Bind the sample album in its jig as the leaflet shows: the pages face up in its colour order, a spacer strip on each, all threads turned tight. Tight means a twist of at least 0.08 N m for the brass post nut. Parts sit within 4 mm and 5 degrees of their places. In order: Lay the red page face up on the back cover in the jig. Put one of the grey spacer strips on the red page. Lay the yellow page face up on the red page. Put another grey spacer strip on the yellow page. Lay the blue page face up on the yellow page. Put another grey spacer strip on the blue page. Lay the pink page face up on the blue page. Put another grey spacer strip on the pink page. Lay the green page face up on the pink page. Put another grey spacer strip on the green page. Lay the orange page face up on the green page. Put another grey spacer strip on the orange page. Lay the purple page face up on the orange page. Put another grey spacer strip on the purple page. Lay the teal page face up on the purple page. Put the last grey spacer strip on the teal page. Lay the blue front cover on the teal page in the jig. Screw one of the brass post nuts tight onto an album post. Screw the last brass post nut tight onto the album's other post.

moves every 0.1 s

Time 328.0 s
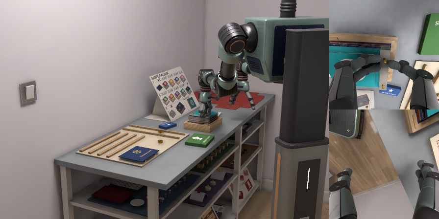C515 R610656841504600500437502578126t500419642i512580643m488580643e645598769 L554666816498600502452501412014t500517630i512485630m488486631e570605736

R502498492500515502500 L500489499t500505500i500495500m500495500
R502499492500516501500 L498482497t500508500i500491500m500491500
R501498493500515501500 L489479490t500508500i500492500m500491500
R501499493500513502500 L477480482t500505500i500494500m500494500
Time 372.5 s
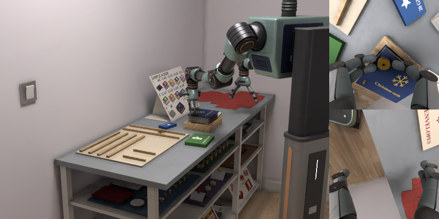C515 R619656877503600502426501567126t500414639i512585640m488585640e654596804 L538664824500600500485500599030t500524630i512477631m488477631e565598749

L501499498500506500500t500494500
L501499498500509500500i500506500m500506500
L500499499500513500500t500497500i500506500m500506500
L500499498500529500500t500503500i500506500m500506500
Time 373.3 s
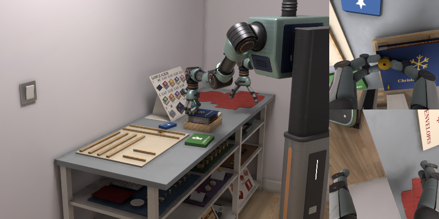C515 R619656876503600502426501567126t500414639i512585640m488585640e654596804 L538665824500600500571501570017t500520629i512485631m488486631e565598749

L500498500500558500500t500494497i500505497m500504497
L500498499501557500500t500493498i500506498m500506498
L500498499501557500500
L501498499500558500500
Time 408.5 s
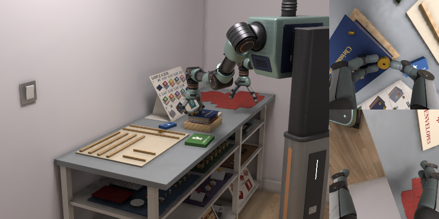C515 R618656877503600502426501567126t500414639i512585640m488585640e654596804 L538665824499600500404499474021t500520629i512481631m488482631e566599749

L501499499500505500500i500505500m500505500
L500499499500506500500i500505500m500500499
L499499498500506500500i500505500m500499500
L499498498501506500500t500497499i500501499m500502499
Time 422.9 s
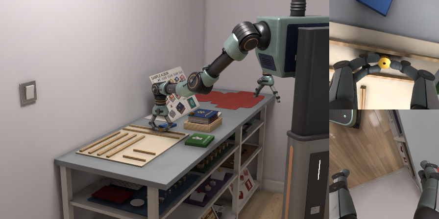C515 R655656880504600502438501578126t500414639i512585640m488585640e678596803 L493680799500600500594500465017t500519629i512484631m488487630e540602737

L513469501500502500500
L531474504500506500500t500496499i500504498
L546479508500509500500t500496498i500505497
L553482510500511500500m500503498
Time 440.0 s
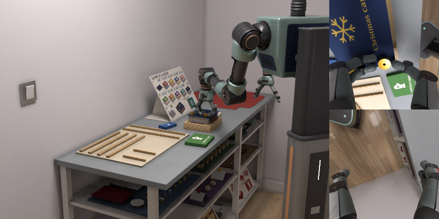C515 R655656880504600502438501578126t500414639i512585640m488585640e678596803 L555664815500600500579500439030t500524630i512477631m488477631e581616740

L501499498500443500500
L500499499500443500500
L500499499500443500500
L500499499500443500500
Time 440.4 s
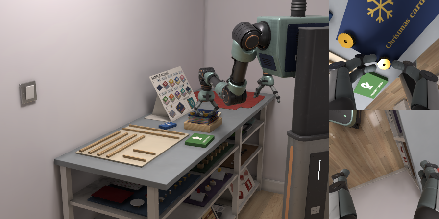C515 R655656880504600502438501578126t500414639i512585640m488585640e678596803 L555664815500600500599500516030t500524630i512477631m488477631e581616740

L500499499500443500500
L500499499500444500500
L500499499500444500500
L500499499500442500500
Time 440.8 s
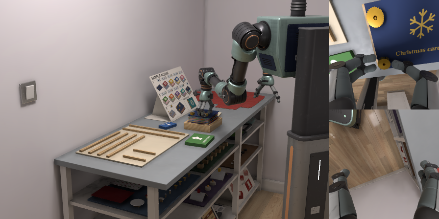C515 R655656880504600502438501578126t500414639i512585640m488585640e678596803 L555664815500600500565500576030t500524630i512477631m488477631e581616740

L500499499500442500500
L500499499500447500500
L501499499501465500500
hold
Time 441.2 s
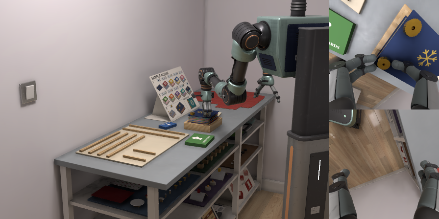C515 R655656880504600502438501578126t500414639i512585640m488585640e678596803 L555664815500600500493500600030t500524630i512477631m488477631e581616740

L500499498500498500500
L500499499
L500499499
Lt500493500i500505500m500505500
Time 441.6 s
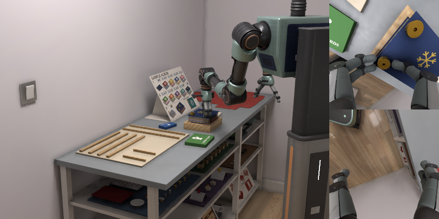C515 R655656880504600502438501578126t500414639i512585640m488585640e678596803 L555664815500600500487500599030t500524630i512477631m488477631e581616740

L501499499500503500500
L501499499500506500500i500506500m500505500
L501499499500508500500t500502500i500506500m500505500
L501499499500513500500i500506499m500505499
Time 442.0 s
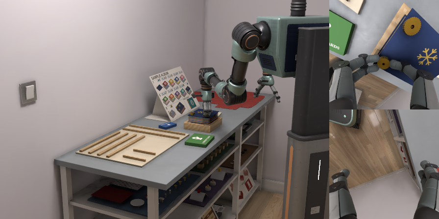C515 R655656880504600502438501578126t500414639i512585640m488585640e678596803 L556664815500600500496500600019t500520630i512483631m488483631e581616740

L501499499500529500500i500501499m500505499
L501499499500547500500m500505500
L500499500500555500500t500498499i500502499m500501500
L499499500501557500500t500495498i500505498m500502499
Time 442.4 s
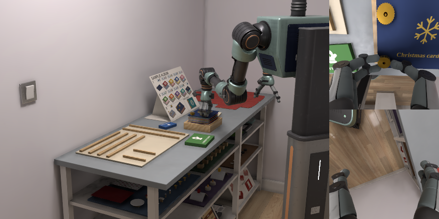C515 R655656880503600502438501578126t500414639i512585640m488585640e678596803 L556664815500600500558500581019t500521630i512483631m488487631e581616740

L499499500501557500500t500493496i500507497m500503497
L500499500500557500500i500507497m500504497
L500498501500557500500t500493497i500508497m500505497
L500498501501557500500t500494498m500505498
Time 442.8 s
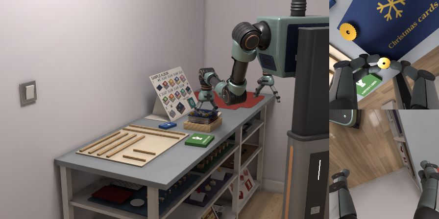C515 R655656880504600502438501578126t500414639i512585640m488585640e678596803 L556664814500600500599500514016t500519629i512484631m488487630e581616740

L501498501501558500500
L501498501500558500500
L502498501500556500500
L502499501500556500500
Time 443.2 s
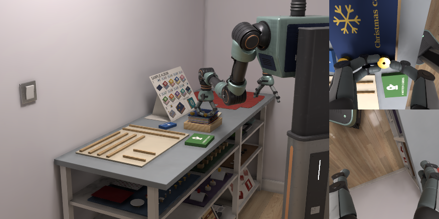C515 R655656880504600502438501578126t500414639i512585640m488585640e678596803 L555664814500600500578500437016t500519629i512484631m488487630e581616740

L502499501501558500500
L503498501500558500500
L503498500500557500500
L503499500500558500500
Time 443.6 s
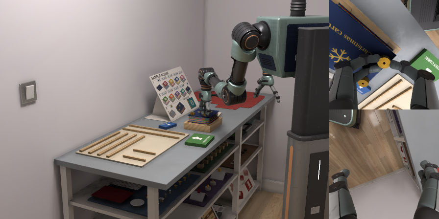C515 R655656880504600502438501578126t500414639i512585640m488585640e678596803 L555664815500600500517500402016t500519629i512485631m488487630e581616740

L503499500500558500500
L503499499500557500500
L503499499500558500500
L503499498500557500500
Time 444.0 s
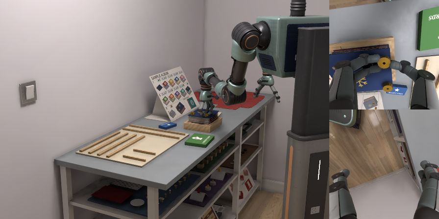C515 R655656880504600502438501578126t500414639i512585640m488585640e678596803 L555664815500600501439500420016t500519629i512485631m488487630e581616740

L503499498500557500500
L502499497500557500500
L502499497500558500500
L501499497500557501500
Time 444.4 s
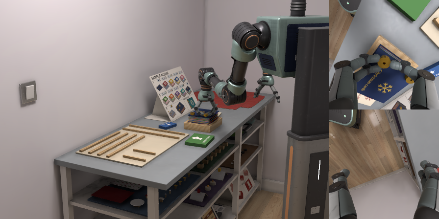C515 R655656880504600502438501578126t500414639i512585640m488585640e679596803 L556664815500600501401500489016t500519629i512485631m488487630e581616740

L501499497500558501500
L501499497500557501500
L500499497500557500500
L500499497500553500500
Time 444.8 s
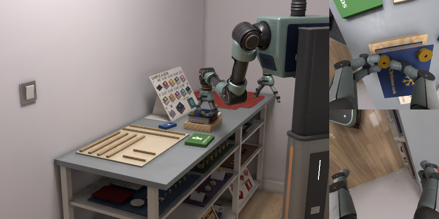C515 R655656880503600502438501578126t500414639i512585640m488585640e679596803 L556664815500600500431500573016t500519629i512485631m488487630e581616740

L499499498500535500500
hold
hold
hold
L498499498500497501500t500497498i500504498m500502499
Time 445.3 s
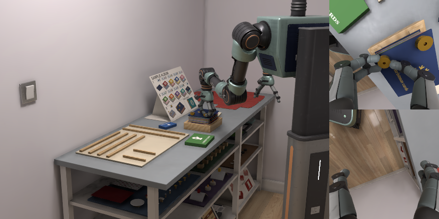C515 R655656880503600502438501578126t500414639i512585640m488585640e678596803 L556664815501600500448500586016t500519629i512485631m488487630e581616740

L498499498500494501500t500501500i500501500m500501500
L499499498500491500500t500501500i500499500m500499500
L499499498500486500500t500502500i500497500m500497500
L499499499500470500500t500503500i500496500m500495500
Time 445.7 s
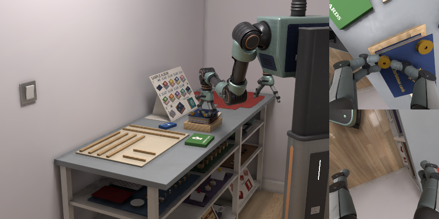C515 R655656880503600502438501578126t500414639i512585640m488585640e678596803 L556664815500600500438500579019t500521630i512483631m488486631e581616740

L499499499500453500500t500506501i500493500m500490500
L500499499500445500500t500503500
L500499499500443500500t500501500m500495500
L501499499500443500500t500499499i500499499
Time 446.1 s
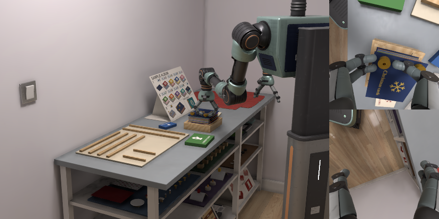C515 R655656880504600502438501578126t500414639i512585640m488585640e678596803 L556664815500600500402500518031t500525630i512477631m488477631e581616740

L500499499501443500500
L500499499501442500500
L500499499500443499500
L500499499500444499500
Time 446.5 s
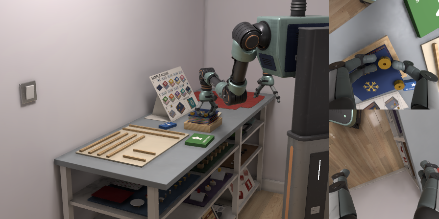C515 R655656880504600502438501578126t500414639i512585640m488585640e678596803 L556664815500600500419500441030t500525629i512477630m488477631e581616740

L500499499500442500500
L500499499500444500500
L501499499500444500500
L500499498500444500500
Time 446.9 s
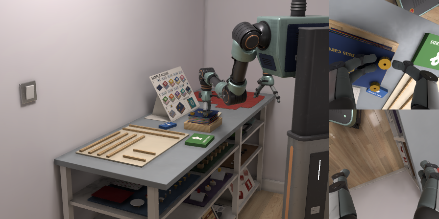C515 R655656880504600502438501578126t500414639i512585640m488585640e678596803 L556664815500600500489500401030t500525629i512477630m488477631e581616740

L500499498500443500500
L500499499500442500500
L500499499500443500500
L501499499501443500500
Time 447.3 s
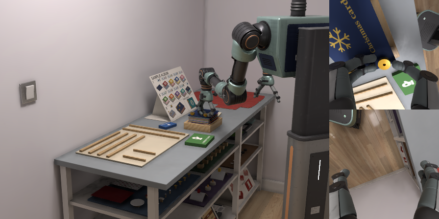C515 R655656880504600502438501578126t500414639i512585640m488585640e678596803 L556664815500600500556500417030t500525629i512477630m488477631e581616740

L500499499501442500500
L500499499500443500500
L500499499500442500500
L500499499500443500500
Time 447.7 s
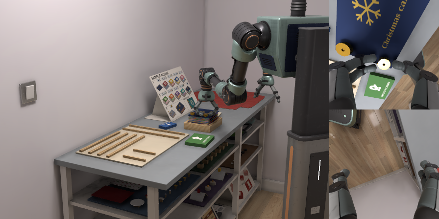C515 R655656880504600502438501578126t500414639i512585640m488585640e678596803 L556664815500600500599500485030t500525629i512477630m488477631e581616740

L501499499500442500500
L500499499500442500500
L500499499501442500500
L500498499501442500500
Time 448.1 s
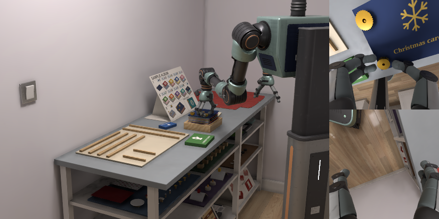C515 R655656880504600502438501578126t500414639i512585640m488585640e678596803 L556664815500600500571500570030t500525629i512477630m488477631e581616740

L500499499500444499500
L500499499500443499500
L500499499500446500500
L501499499500465500500
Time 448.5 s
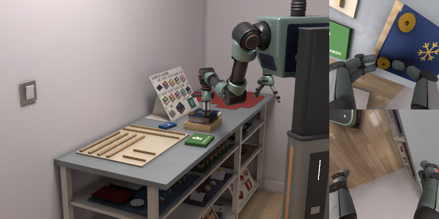C515 R655656880504600502438501578126t500414639i512585640m488585640e678596803 L556664815500600500499500600030t500525629i512477630m488477631e581616740

L501499499500487500500
hold
hold
L500499499500503500500t500495500i500504500m500504500
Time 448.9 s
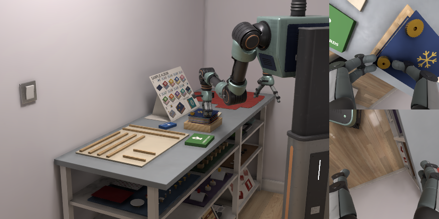C515 R655656880504600502438501578126t500414639i512585640m488585640e678596803 L556664815500600500488500599030t500525629i512477630m488477631e581616740

L500499499500506500500i500505500m500505500
L500499499500509500500t500495500i500505500m500505500
L500499498500513500500i500505500m500505500
L500499498500529500500t500498500i500505500m500505500
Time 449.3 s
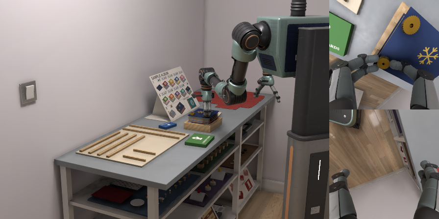C515 R655656880504600502438501578126t500414639i512585640m488585640e678596803 L556664815500600500500500600020t500519629i512482630m488482631e581616740

L501499498500546500500t500503500i500505500m500505500
L501499499500554500500t500501500i500500499m500501500
L501500499501557500500t500498499i500501499m500502499
L500500500501557500500t500494497i500503498m500502498
